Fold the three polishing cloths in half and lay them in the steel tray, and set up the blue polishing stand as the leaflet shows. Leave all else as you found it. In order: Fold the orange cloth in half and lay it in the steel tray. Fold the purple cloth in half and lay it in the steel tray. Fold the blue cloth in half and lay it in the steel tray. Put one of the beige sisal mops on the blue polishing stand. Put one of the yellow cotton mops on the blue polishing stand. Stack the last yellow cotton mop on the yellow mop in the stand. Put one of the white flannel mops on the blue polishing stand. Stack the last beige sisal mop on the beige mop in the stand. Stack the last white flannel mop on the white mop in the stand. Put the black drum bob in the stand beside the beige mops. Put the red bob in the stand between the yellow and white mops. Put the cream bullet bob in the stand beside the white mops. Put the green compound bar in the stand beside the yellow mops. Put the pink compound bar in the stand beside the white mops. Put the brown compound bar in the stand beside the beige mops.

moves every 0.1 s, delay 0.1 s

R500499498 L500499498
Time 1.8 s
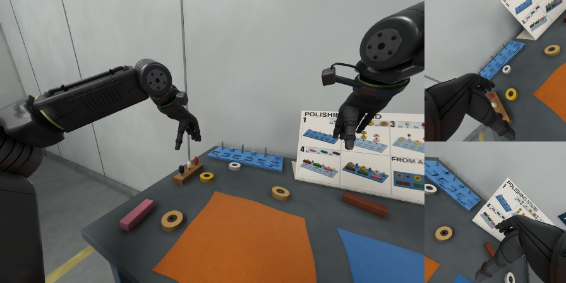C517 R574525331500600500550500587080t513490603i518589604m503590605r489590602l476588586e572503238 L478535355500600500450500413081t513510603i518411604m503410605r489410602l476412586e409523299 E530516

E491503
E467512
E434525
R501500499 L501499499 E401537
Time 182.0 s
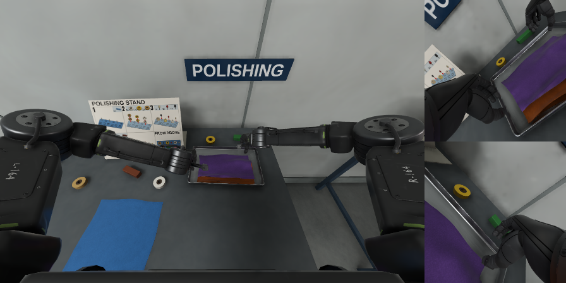C548 R537643364501600502485498599044t513511605i517568605m504568606r489568603l477570592e590559299 L476633331501600500497500400020t513477604i518444605m504444605r489444602l477442592e407556299 E500548

R500501498501478499500e506500496
R500501497501478499500
R500501496501478500500e503500498
R499501496501478500500e500497500
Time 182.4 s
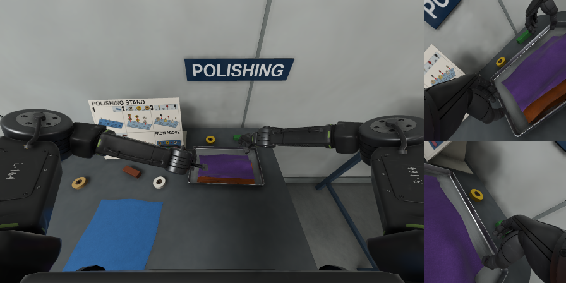C548 R537643363501600504459497591044t513511605i517568605m504568606r489568603l477570592e592558298 L476633331501600500497500400020t513477604i518444605m504444605r489444602l477442592e407556299 E500548

R499501497501478499500e497494502
R499502496501478499500e492490506
R499501497502478499500e491491507
R499500498502478499500
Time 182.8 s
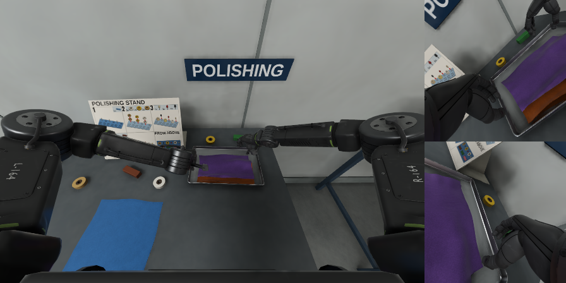C548 R537644363501600505436497577044t513511605i517568605m504568606r489568603l477570592e592557298 L476633331501600500497500400020t513477604i518444605m504444605r489444602l477442592e407556299 E500548

R499500498502478499500
R499501496501478499500
R500501496501477500500
R500501497501477500500
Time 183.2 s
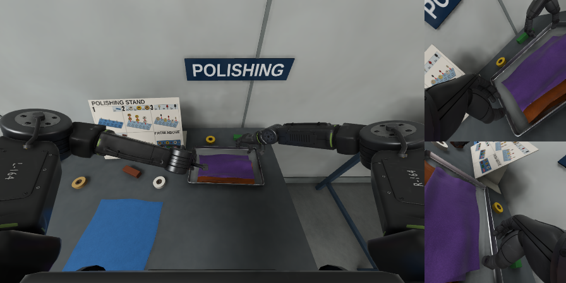C548 R536644362501600507419497558044t513511605i517568605m504568606r489568603l477570592e593561297 L476633331501600500497500400020t513477604i518444605m504444605r489444602l477442592e407556299 E500548

R499501497502477499500
R499501497502478499500e494517500
R499501497502478499500
R499503496501478499500
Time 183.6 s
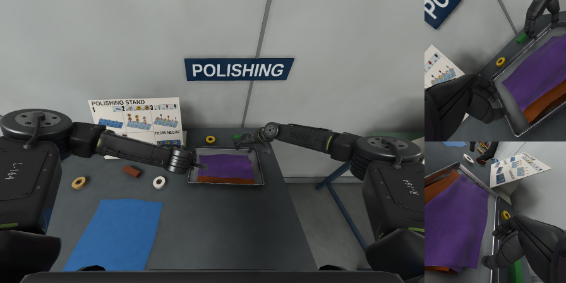C548 R536645362499600508406497534044t513511605i517568605m504568606r489568603l477570592e594570295 L476633331501600500497500400020t513477604i518444605m504444605r489444602l477442592e407556299 E500548

R499506496501479499500
R498510495500482499500
R498510495500486499500
R498508496500489499500
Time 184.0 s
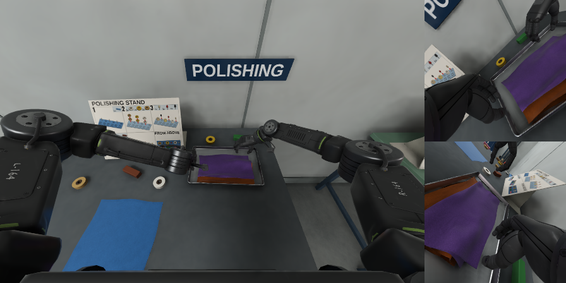C548 R536648361498600509401497511044t513511605i517568605m504568606r489568603l477570592e590575296 L476634331501600500497500400020t513477604i518444605m504444605r489444602l477442592e407556299 E500548

hold
R500502498
R500500499500499500500
hold
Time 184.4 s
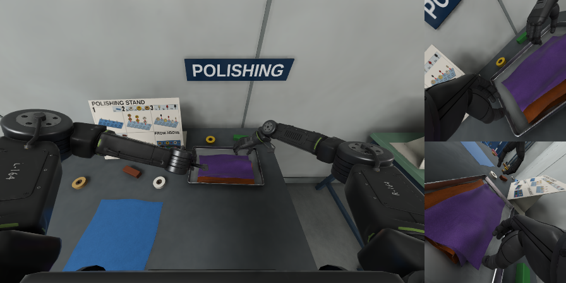C548 R536650360498600508400498503044t513511605i517568605m504568606r489568603l477570592e588577297 L476633331501600500497500400020t513477604i518444605m504444605r489444602l477442592e407556299 E500548

hold
hold
R500502499
R500506499
R500510499
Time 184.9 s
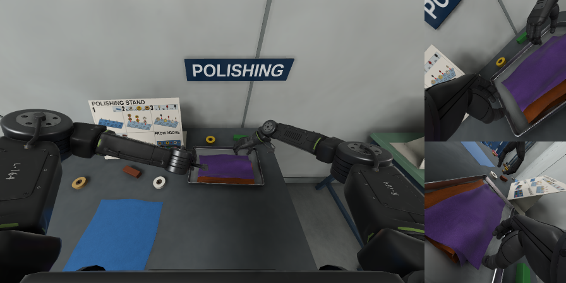C548 R536650360498600508400498503044t513511605i517568605m504568606r489568603l477570592e588577297 L476633331501600500497500400020t513477604i518444605m504444605r489444602l477442592e407556299 E500548

R500513498
R500512498
R499509499
R500505499
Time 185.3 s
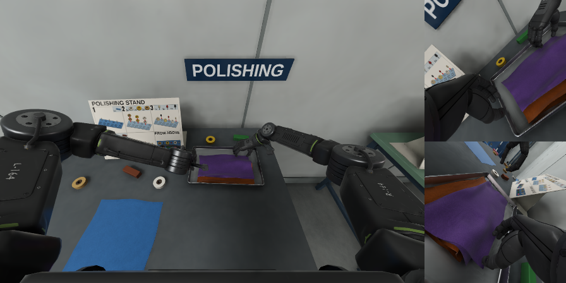C548 R536654360498600508400498503044t513511605i517568605m504568606r489568603l477570592e586580297 L476633331501600500497500400020t513477604i518444605m504444605r489444602l477442592e407556299 E500548

hold
hold
hold
R498501499t500505500i500494500m500494500r500494500l500495500
R497501499t500511500i500489500m500488500r500489500l500489500
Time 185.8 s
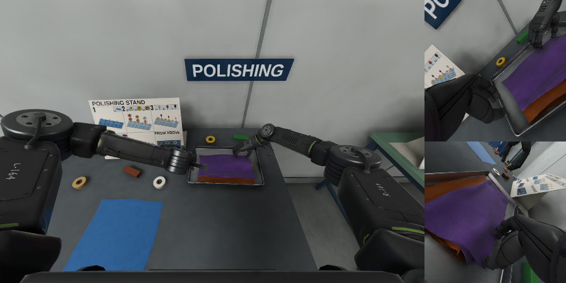C548 R536655361498600508400498503044t512511605i517568605m504568606r489568603l477570592e585580297 L476634332501600500497500400020t513477604i518444605m504444605r489444602l477442592e407557299 E500548

R496501499t500504500i500499500m500499500r500495500l500494500
R496501499500500500500t501509499i500497499m500499499r500496499l500495500
R495502499t502514497i500494498m500497498r500496500l500496500
R495501498i500492499m500495499
